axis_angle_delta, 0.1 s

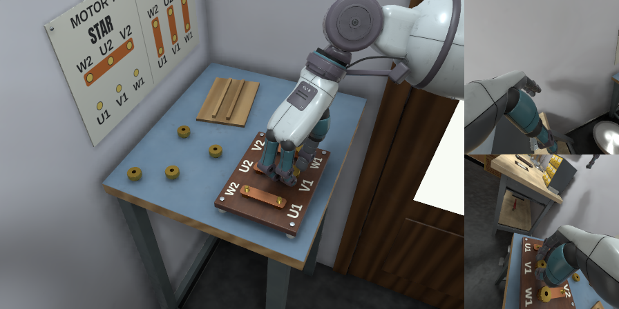R 639 -350 58, 0 0 -100, 44 90 0, 16, tips 22 40 152, 34 76 154, 9 78 154. L 825 151 330, 0 0 -100, -100 0 0, 119, tips 21 13 152, 30 -130 154, 6 -130 154. Base. Camera 518 105 570, 33 -62 -71, -90 -43 -4

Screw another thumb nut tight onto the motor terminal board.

right position: 0.0 0.1 0.1; rotation: 0.00 0.00 -1.00 16.5; gripper: 0.1; thumb: 0.2 2.1 -0.7; index: -0.2 -0.8 -0.3; middle: -0.1 -1.1 -0.4
left position: 0.0 0.0 0.0
base: 0.0 0.0 0.0
